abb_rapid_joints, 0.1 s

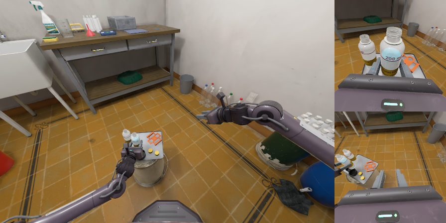R joints 45 68 -46 115 -47 -12 -97, 564 -186 711, 61 47 -64, 61 -79 0, 32. L joints 2 45 -56 105 43 -29 -143, 514 198 510, 92 1 -39, 1 -100 0, 49. Torso joints 434. Base. Camera 136 0 1149, 72 0 -69, 0 -100 0
T_ROB_R: MoveAbsJ [45.4,67.9,-45.8,115.3,-46.7,-12.0,-97.4], vmax, fine, tool0;
T_ROB_R: g_MoveTo 32.4;
T_ROB_L: MoveAbsJ [2.1,44.6,-56.4,105.1,42.8,-29.3,-143.3], vmax, fine, tool0;
T_ROB_L: g_MoveTo 49.4;
Set_torso [434.3];
Set_base [0.0,0.0,0.0];

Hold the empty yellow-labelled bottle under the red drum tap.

T_ROB_L: MoveAbsJ [4.1,42.7,-55.9,101.4,40.4,-28.6,-141.9], vmax, fine, tool0;
T_ROB_L: g_MoveTo 47.6;
Set_base [-0.1,0.0,0.0];
